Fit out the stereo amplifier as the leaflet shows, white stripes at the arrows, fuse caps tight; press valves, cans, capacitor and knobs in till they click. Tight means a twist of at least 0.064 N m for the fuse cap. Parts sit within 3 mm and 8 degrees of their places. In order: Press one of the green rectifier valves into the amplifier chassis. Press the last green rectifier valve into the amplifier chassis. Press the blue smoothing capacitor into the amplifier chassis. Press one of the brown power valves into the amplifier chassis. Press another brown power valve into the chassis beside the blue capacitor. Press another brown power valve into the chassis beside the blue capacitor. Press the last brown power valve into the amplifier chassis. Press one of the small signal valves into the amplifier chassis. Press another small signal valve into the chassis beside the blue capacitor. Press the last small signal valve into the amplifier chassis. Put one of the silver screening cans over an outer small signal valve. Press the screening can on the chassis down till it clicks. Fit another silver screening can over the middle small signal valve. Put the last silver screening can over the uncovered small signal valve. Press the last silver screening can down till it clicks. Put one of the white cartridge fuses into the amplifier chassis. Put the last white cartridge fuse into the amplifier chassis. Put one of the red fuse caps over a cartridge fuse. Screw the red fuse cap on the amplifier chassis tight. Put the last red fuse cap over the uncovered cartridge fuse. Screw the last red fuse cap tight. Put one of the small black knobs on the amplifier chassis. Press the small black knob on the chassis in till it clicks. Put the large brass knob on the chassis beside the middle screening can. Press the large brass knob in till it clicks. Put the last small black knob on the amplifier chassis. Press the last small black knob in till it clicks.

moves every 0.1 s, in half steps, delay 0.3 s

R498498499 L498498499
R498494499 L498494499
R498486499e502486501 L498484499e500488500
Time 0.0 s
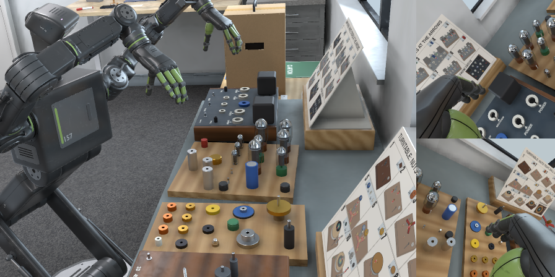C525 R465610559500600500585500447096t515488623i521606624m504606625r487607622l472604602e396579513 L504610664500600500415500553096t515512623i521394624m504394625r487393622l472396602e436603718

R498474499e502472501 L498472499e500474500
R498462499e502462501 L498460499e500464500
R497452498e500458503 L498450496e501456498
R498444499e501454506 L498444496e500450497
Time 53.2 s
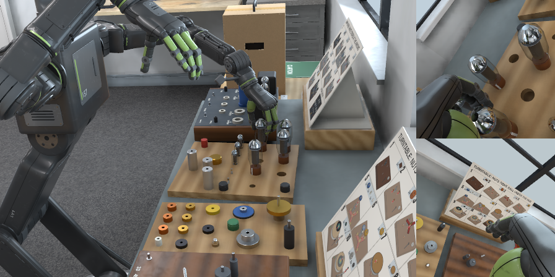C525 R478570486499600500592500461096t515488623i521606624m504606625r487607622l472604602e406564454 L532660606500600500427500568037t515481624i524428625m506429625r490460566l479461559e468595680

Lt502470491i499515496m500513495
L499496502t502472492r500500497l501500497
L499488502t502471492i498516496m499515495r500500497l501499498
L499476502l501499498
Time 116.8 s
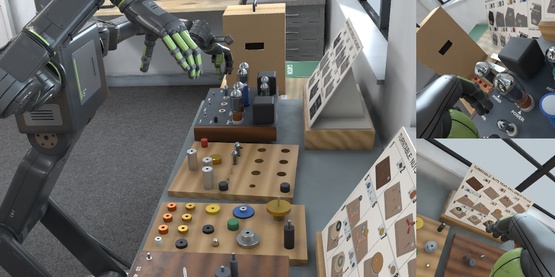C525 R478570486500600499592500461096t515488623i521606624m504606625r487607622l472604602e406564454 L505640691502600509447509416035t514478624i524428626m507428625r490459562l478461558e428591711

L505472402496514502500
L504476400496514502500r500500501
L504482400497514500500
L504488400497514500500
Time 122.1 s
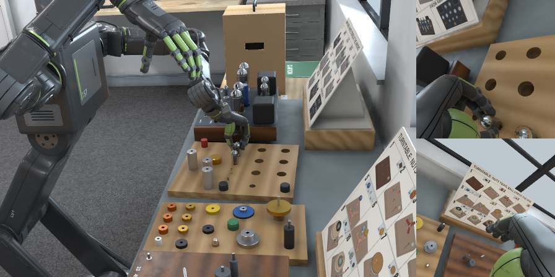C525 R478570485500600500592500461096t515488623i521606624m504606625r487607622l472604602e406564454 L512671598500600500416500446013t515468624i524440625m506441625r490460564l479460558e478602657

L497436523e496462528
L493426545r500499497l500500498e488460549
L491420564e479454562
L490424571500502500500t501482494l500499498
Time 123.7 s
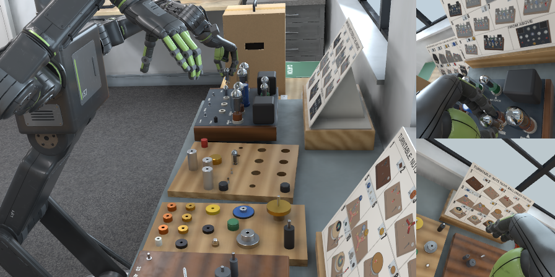C525 R478570486500600500592500461096t515488623i521606624m504606625r487607622l472604602e406564454 L507625644499600499415499447012t515467624i523440625m506441625r490457556l478458551e450581700

L491564577
L491568574
L491562567
L493554555
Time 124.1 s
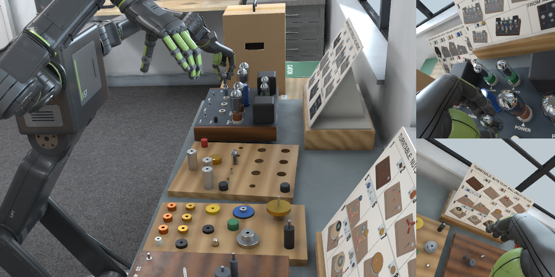C525 R478570486500600500592500461096t515488623i521606624m504606625r487607622l472604602e406564455 L505636664499600499415499447012t515467624i523440625m506441625r490457556l478458551e434586709

L493538538
L494524524
L497512513
hold
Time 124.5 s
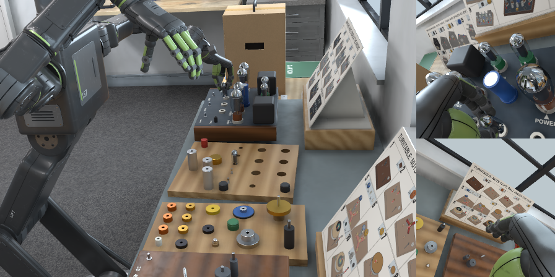C525 R478570486500600500592500461096t515488623i521606624m504606625r487607622l472604602e406564455 L504650678499600499415499447012t515467624i523440625m506441625r490457556l478458551e423590713

hold
hold
hold
Lt501476491i498512495
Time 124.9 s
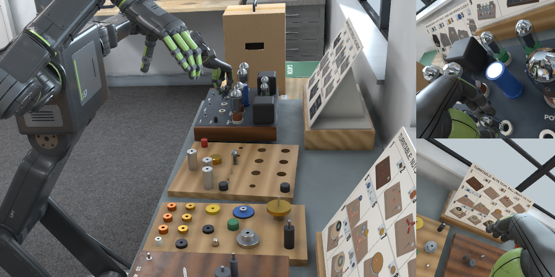C525 R478570486500600500592500461096t515488623i521606624m504606625r487607622l472604602e406564455 L503654682499600500415499447012t515467624i523440625m506441625r490457556l478458551e421590714

L498498496
hold
hold
hold
L498502499501500498500t502471488i498514495m499515493
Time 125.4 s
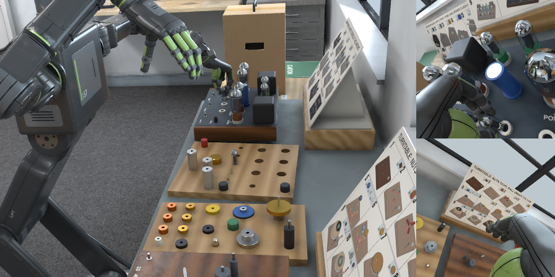C525 R478570486500600500592500461096t515488623i521606624m504606625r487607622l472604602e406564455 L503654681500600500415499447012t515467624i523440625m506441626r490457556l478458551e421590713

L498506499t503470487i498515494m499515492
L497510498500500497500
L498510499
L497508500501500498500
L497508500
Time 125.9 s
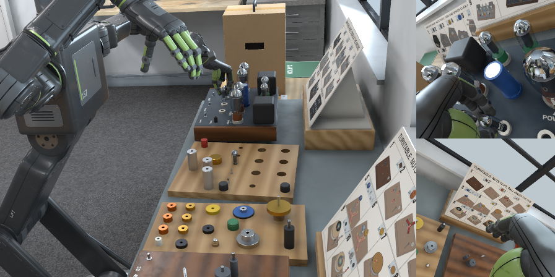C525 R478570486500600500592500461096t515488623i521606624m504606625r487607622l472604602e406564455 L503655681500600500415500447011t514467624i524440625m505441625r490457556l478458551e421590713

L497510498
L496510499
L496512499
L496516499
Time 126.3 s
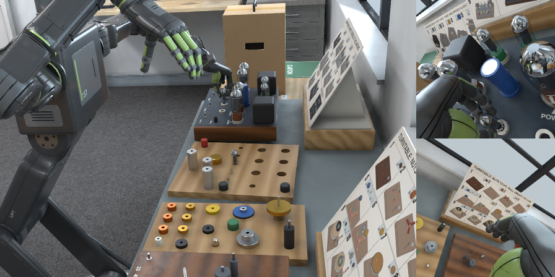C525 R478570486500600500592500461096t515488623i521606624m504606625r487607622l472604602e406564455 L503657681501600501415502447010t513466624i525440625m504442625r490457556l478458551e422591713

L496518499i496516494m501515493
L494522501
L494524501
L494526501
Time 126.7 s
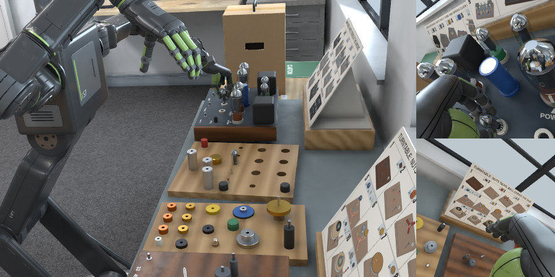C525 R478570486500600500592500461096t515488623i521606624m504606625r487607622l472604602e406564455 L503658681502600501415503447010t513466623i525440625m504442625r490457556l478458551e422591713

Lt505471487i496515494
L496520499
L497512500
L497504500
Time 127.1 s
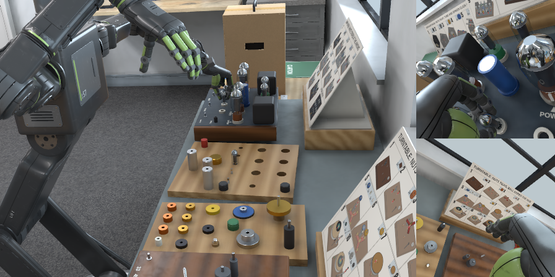C525 R477570485500600500592500461096t515488623i521606624m504606625r487607622l472604602e406564455 L503659681503600501415503447010t513465623i525440625m505441625r490457556l478458551e422591713

hold
hold
hold
L497504500t504478491i497512496m500512494
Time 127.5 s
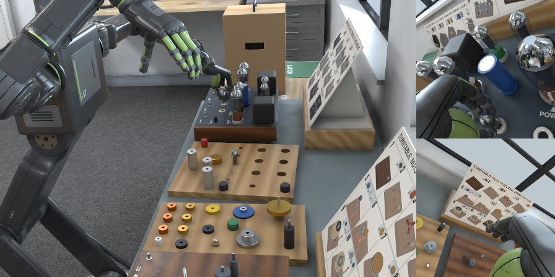C525 R478570486500600500592500461096t515488623i521606624m504606625r487607622l472604602e406564455 L503659681502600501415502447010t514465623i525439625m505441626r490457556l478458551e422591713

L498502499t501492498i499504499m500504498
L498498499t500501500i500499500m500499500
L497490500t500503500i500497500m500497500
L497470500t500505500i500495500m500495500
L497446498t501511500i500490499m500488499r500502504l501502502
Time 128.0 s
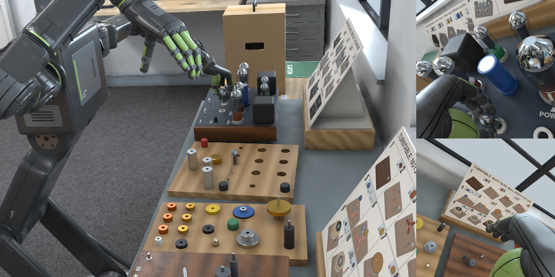C525 R478570486500600500592500461096t515488623i521606624m504606625r487607622l472604602e406564455 L503659681502600501415502447012t513466624i525439625m505440626r490457556l478458551e422591713

L496424492i499492500m501490500r500501504l501503503
L498410480t501506501i499495500m501494500r500502507l500502505
L501422450i499500500m501499500e535486491
L504440420r500500504l500500503e560482481
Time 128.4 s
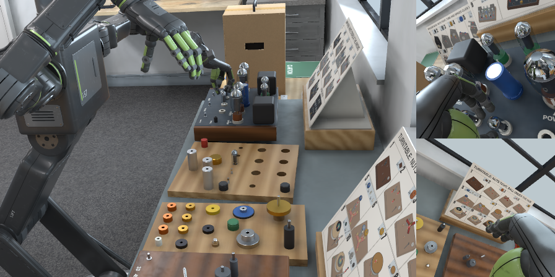C525 R478570486500600499592500461096t515488623i521606624m504606625r487607622l472604602e406564455 L503651681501600500415501447028t514474624i525431625m505431625r490458558l479460552e421590714

L506454404502502501500r500500502e575480475
L506462398t501500500r500500502l501500502e587482466
L504474397500502500500e587478456
L502488396l501500502e590480446
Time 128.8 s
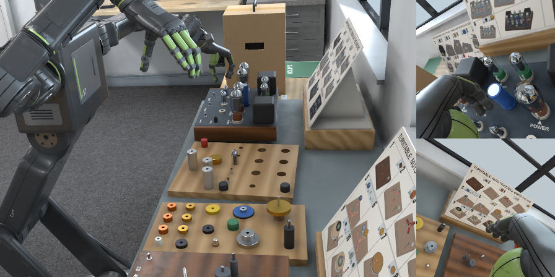C525 R478570486500600499592500461096t515488623i521606624m504606625r487607622l472604602e406564454 L504635665501600500415501448034t514478625i524429625m506428625r490459564l478461557e431586710

L502494396499502502500r500500501l500500501
L505502392499504502500
L506522398
L505538402
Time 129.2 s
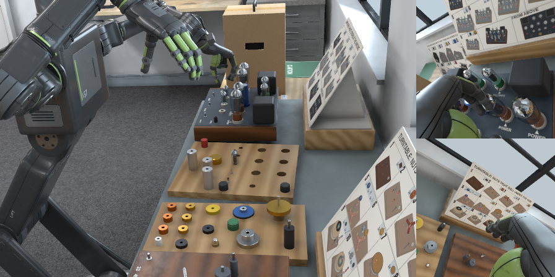C525 R478570486500600500592500461096t515488623i521606624m504606625r487607622l472604602e406564455 L505631646501600501414501449034t515478625i524429625m506428625r490459565l479461559e446583703

L504548407e566512422
L503552408498502499500
L503554408
L504556410499502502500
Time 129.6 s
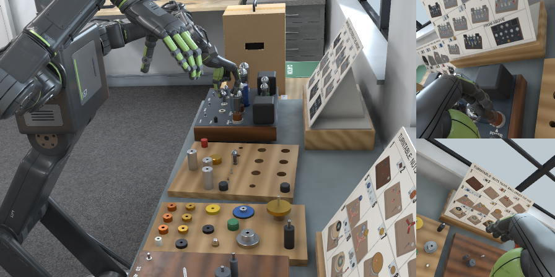C525 R478571486500600500592500461096t515488623i521606624m504606625r487607622l472604602e406564454 L507637623500600501414501450034t515478625i524429625m506428625r490459566l478461559e464584687

L503554411499504502500
L503552414e529532414
L503546424e521526420
L502538436e514522433
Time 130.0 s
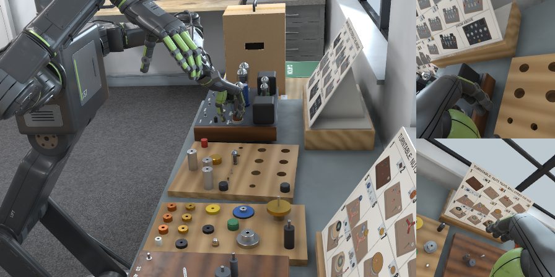C525 R478570485500600500592500461096t515488623i521606624m504606625r487607622l472604602e406564454 L509651601500600501413500451034t515478625i524429625m506428625r490459566l478461559e477591663

L500528454
L501516473498502499500
L501508488
hold
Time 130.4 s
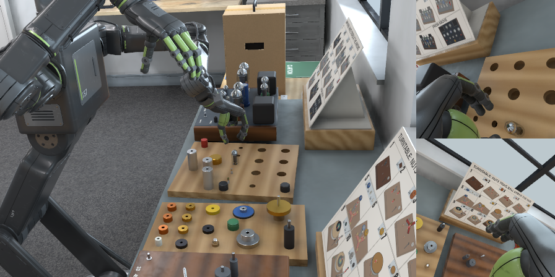C525 R478571485500600500592500461096t515488623i521606624m504606625r487607622l472604602e406564454 L509660586500600501412500452034t515478625i524429625m506428625r490459566l478461559e481596649

hold
L498496503
L498498503
L499508502
L498520503
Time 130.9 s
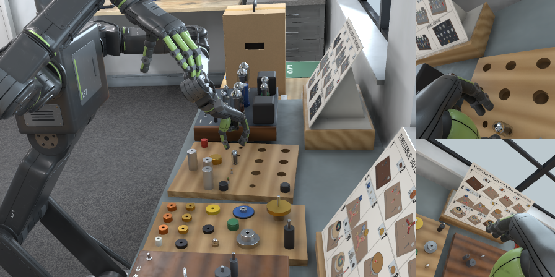C525 R478570486500600500592500461096t515488623i521606624m504606625r487607622l472604602e406564454 L510662584500600500412500453034t515478625i524429625m506428625r490459566l478461559e481597647

L496534502499500502500
L496542502
L498534503
L498518503
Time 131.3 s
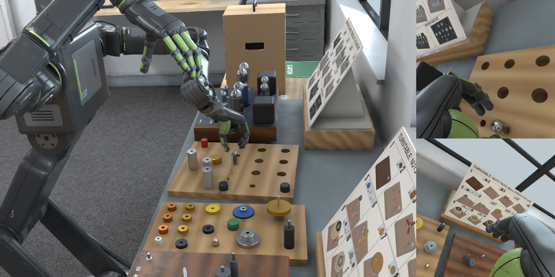C525 R478570485500600500592500461096t515488623i521606624m504606625r487607622l472604602e406564454 L510666584500600500412500453034t515478625i524429625m506428625r490459566l478461559e481600647

L498506503
hold
hold
hold
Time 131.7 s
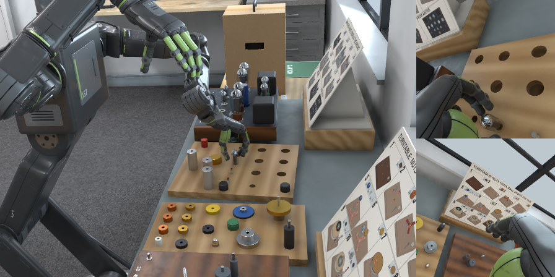C525 R478570485500600500592500461096t515488623i521606624m504606625r487607622l472604602e406564454 L509671585500600500412500453034t515478625i524429625m506428625r490459566l478461559e480603647

hold
hold
L499498504
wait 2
L498498503
hold
L499498502t500494500i500504500m500505500
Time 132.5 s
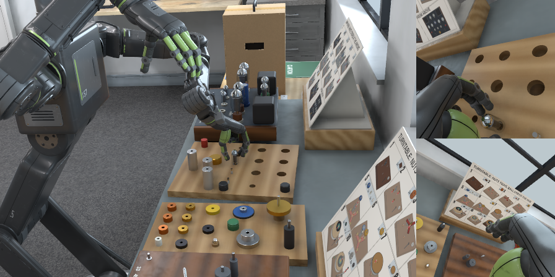C525 R478570485500600500592500461096t515488623i521606624m504606625r487607622l472604602e406564454 L509671585500600500412500453034t515478625i524429625m506428625r490459566l478461559e480603647

L500498500
Lt500494500i500504500m500505500
Lt500495500i500504500m500505500
Lt500495500i500504500m500505500
Lt500495500i500504500m500505500
Lt500495500i500504500m500505500
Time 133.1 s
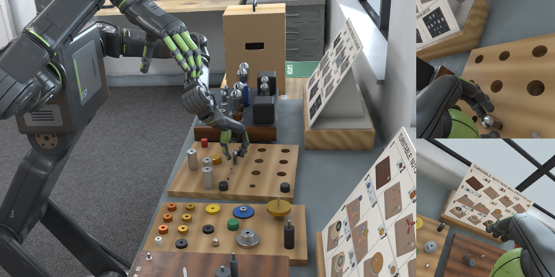C525 R478570485500600500592500461096t515488623i521606624m504606625r487607622l472604602e406564454 L510671585500600500412500453023t515472625i524433625m506434625r490459566l478461559e480603647

Lt500500499i500505500m500505500
Lt500494498i499502499m500502499
Lt501483494i499505498m499505497r500500498l500499498
L499494502t503473490i498508496m499509495r500500497l501500497
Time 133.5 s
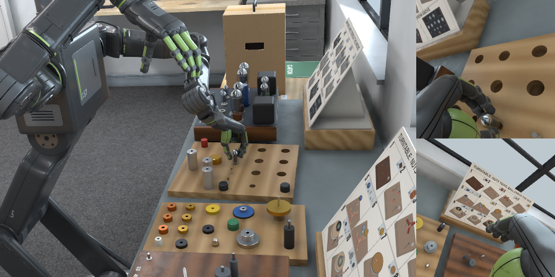C525 R478570485500600500592500461096t515488623i521606624m504606625r487607622l472604602e406564454 L509671585500600500412500453015t515468625i524437625m506439626r490459566l478461559e480603647

L499486502t503474490i498511496m499511494l501499497
L498470503t503476491i498512496m500512494r500500497l501499498e503480502
L497452508r500500497l501499498e504468508
L496438528500498500500l500500498
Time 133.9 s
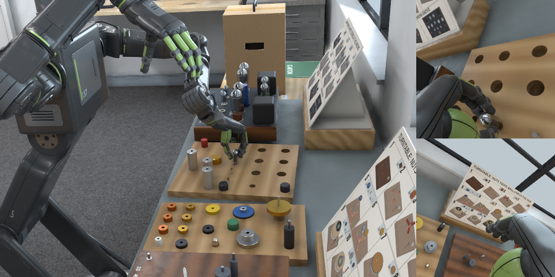C525 R478570485500600500592500461096t515488623i521606624m504606625r487607622l472604602e406564454 L509671585500600500412500453012t515466624i524437625m506439625r490459564l479461558e480603647

L494434554500494500500r500500497l500500498
L491440577500492500500
L490444588500492500500r500499497l500499498
L490450591500492500500e474466579
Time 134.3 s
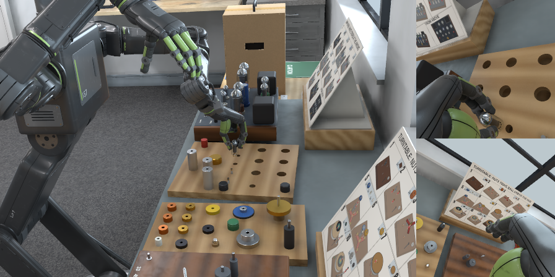C525 R478571485500600500592500461096t515488623i521606624m504606625r487607622l472604602e406564454 L509662587500600500412500452012t516465624i524438625m507440625r490459561l479460555e480597650

L490452588502490501500
L489450590502490501500t502477491r499499498l500499498
L490450591500492500500
L490452591500492500500
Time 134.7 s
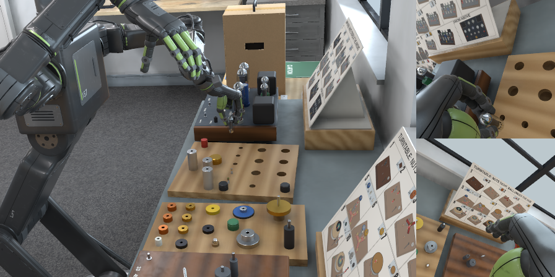C525 R478571486500600500592500461096t515488623i521606624m504606625r487607622l472604602e406564455 L507649607500600499416500446012t516465624i524438625m507440625r490459558l479459552e474589671

L490450591502490501500e446476572
L489458593502490501500e442482569
L491472594501490498500e436492567
L489494593501490498500e433502560
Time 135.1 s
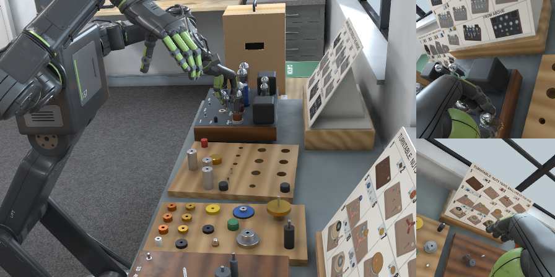C525 R478570485500600500592500461096t515488623i521606624m504606625r487607622l472604602e406564454 L505639624500600499419499441012t515466624i524438625m507440625r490458556l478458551e466586684

L489518593500492500500
L490540588502492501500
L490560578502492501500
L493568561500492500500
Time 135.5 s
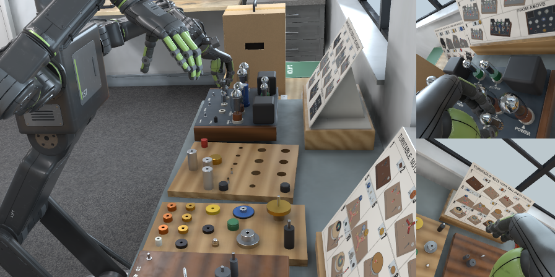C525 R478571486500600500592500461096t515488623i521606624m504606625r487607622l472604602e406564454 L503634644500600500424500435012t515466624i524438625m507440625r490458556l478458551e452583698

L495560542
L496546528
L496530515500498500500
L495516509
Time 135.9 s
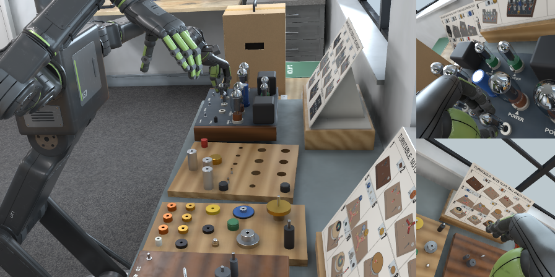C525 R478570486500600500592500461096t515488623i521606624m504606625r487607622l472604602e406565455 L501647662499600500428499431012t515466624i524438625m507440625r490458556l478458551e438590707

hold
hold
L498498499
hold
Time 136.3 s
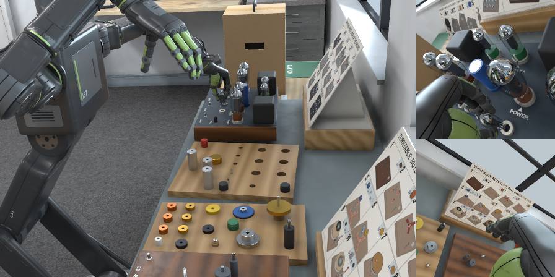C525 R478570486500600500592500461096t515488623i521606624m504606625r487607622l472604602e406565455 L501654665499600500428499430012t515466624i524438625m507440625r490458556l478458551e437591708

hold
hold
L498498499
hold
L498498499
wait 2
L495502496501500496500t502474489i498514495m499513494r500499500
L495508494502500494500t503471487i497515494m499514493
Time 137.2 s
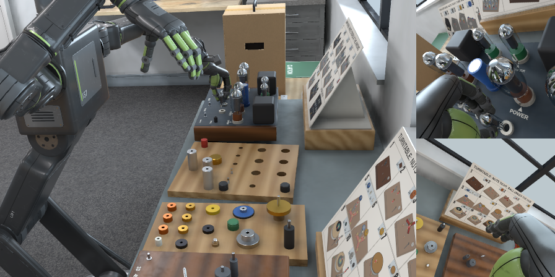C525 R478570486500600500592500461096t515488623i521606624m504606625r487607622l472604602e406565455 L501654665499600500428499430012t515466624i524438625m507440625r490458556l478458551e437591708

L496510495501500496500
L498510496
L498510499e504496498
L497508500
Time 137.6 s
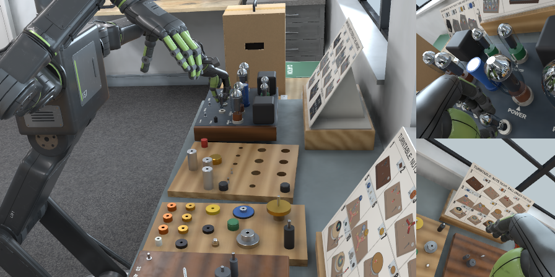C525 R478570486500600500592500461096t515488623i521606624m504606625r487607622l472604602e406565455 L501655664502600501429502430012t515465624i523438625m506440625r490457556l478458551e438591707

L497508500
L497510500
L496512499
L494514501
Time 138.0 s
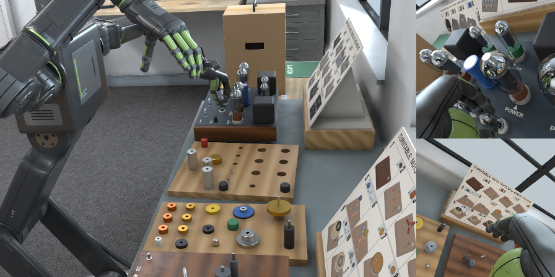C525 R478570486500600500592500461096t515488623i521606624m504606625r487607622l472604602e406564454 L501657664503600501429503430012t515465624i523438625m506439625r490457556l478458551e438591707

L494518501
L494520501
L494524501
L494526501
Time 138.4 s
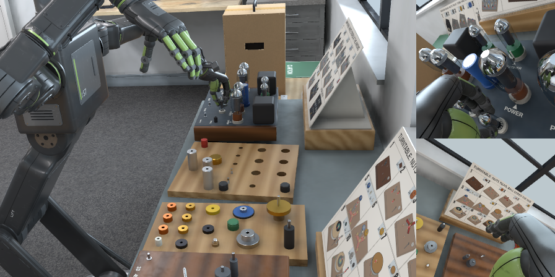C525 R478570486500600500592500461096t515488623i521606624m504606625r487607622l472604602e406564454 L501658664503600501429503430012t515465624i523438625m506439625r490457556l478458551e438591707

Lt504470486i498515495
hold
L494512501
L496504502
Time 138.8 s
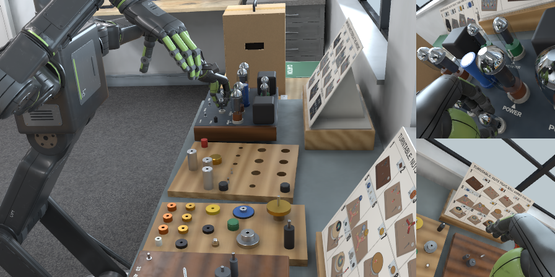C525 R478570485500600500592500461096t515488623i521606624m504606625r487607622l472604602e406564454 L501659664504600501429504430011t515465624i524438625m506439624r490457556l478458551e438592707

L496502502
hold
hold
Lt502478491i498512496m499511495
L496500502t501492498i499504499m500504499
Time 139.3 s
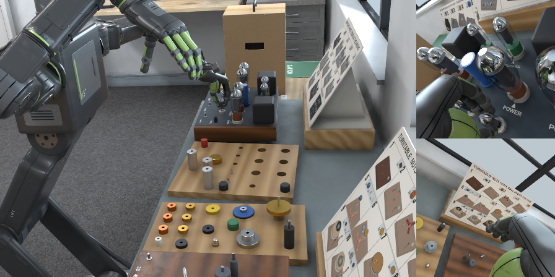C525 R478570486500600500592500461096t515488623i521606624m504606625r487607622l472604602e406564454 L501659664503600501428503430012t516464624i524437625m506439625r490457556l478458551e438592707

L496496502t500501500i500499500m500499500
L496490502t500503500i500497500m500497500
L494472501t500504500i500495500m500495500
L496450499t500516500i500486500m500486500r500500503l500502504
L495426496m500489500r500501504l500501503
L496418489501502498500t500510500i500495500m500493500r500502507l501502505
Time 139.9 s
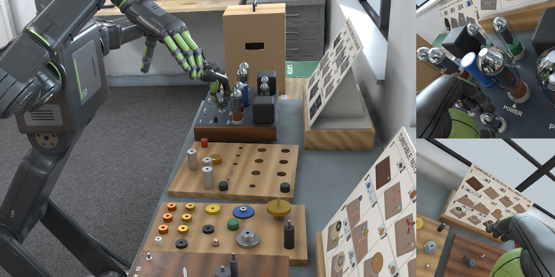C525 R478570486500600500592500461096t515488623i521606624m504606625r487607622l472604602e406564454 L500658664502600501429502430017t516467624i524434625m506437625r490457556l478458551e438591707

L487444457502506501500l501501502
Re500500500 L478480424502510501500r500500503l500500502e552488472
L474504406500512500500r500500502l500500502e569492457
L474514404499512502500r500500502
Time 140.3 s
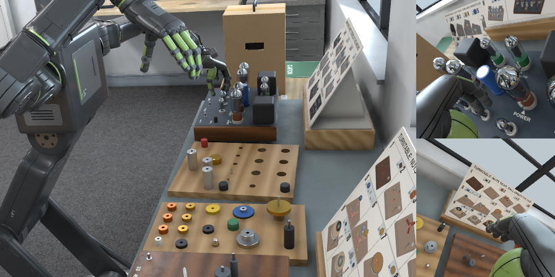C525 R478570486500600500592500461096t515488623i521606624m504606625r487607622l472604602e406564454 L500645663503600501428503430043t515481624i524422625m506425625r490459560l478460554e437589708

L471520407499510502500
L469520406499510502500l500500502
L469520406499512502500r500501501e574508424
L471520404499512502500e572498420
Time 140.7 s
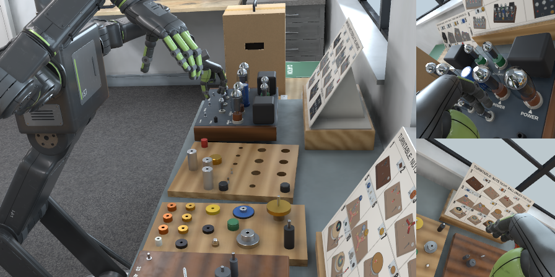C525 R478570486500600500592500461096t515488623i521606624m504606625r487607622l472604602e406564454 L495644645502600501423502437042t515482624i524424625m506425625r490459564l478460557e450588700

Re500500500 L474518406499512502500l501500501e568482406
L472518405499512502500e563464399
L473518408499512502500e552472394
L473518408500512500500e543490392
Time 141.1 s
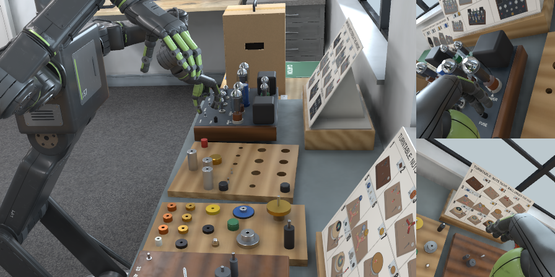C525 R478570486500600500592500461096t515488623i521606624m504606625r487607622l472604602e406564454 L489649621501600500417501444042t515482624i524424625m506425625r490460566l478460559e470588679

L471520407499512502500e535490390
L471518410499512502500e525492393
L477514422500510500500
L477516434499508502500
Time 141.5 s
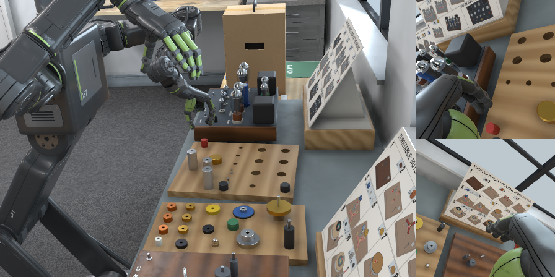C525 R478571485500600500592500461096t515488623i521606624m504606625r487607622l472604602e406564455 L484653603501600500413501451042t515482624i524424625m506425625r490460566l479461560e478584661

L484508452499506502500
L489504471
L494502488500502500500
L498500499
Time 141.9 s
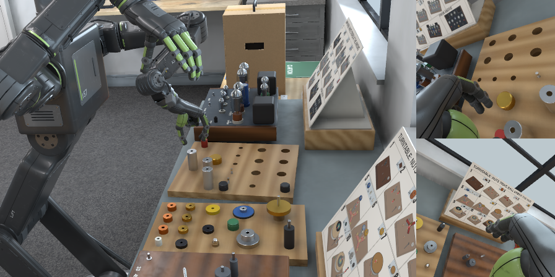C525 R478571485500600500592500461096t515488623i521606624m504606625r487607622l472604602e406564454 L479657584500600500410500457042t515482624i524424625m506425625r490460566l479461560e482585641

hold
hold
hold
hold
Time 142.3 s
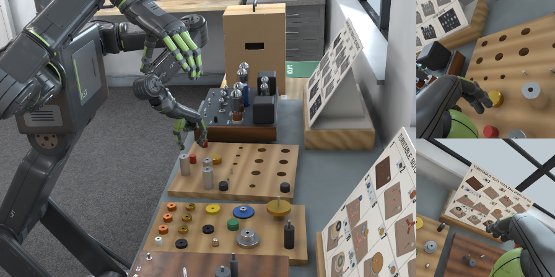C525 R478570485500600500592500461096t515488623i521606624m504606625r487607622l472604602e406564454 L478658580500600501409500459042t515482624i524424625m506425625r490460566l479461560e482587636

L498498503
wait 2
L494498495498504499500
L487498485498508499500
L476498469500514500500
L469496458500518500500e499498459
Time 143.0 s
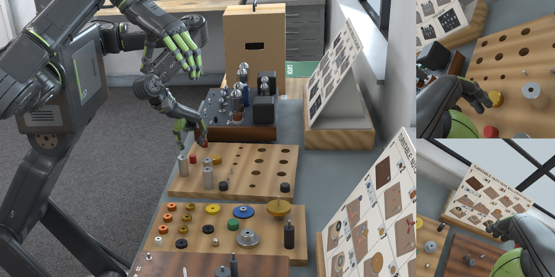C525 R478570485500600500592500461096t515488623i521606624m504606625r487607622l472604602e406564454 L478658580500600500409500459042t515482624i524424625m506425625r490460566l479461560e482587636

L473496466500516500500e497494462
L482498478500510500500
L489500491
L496498499
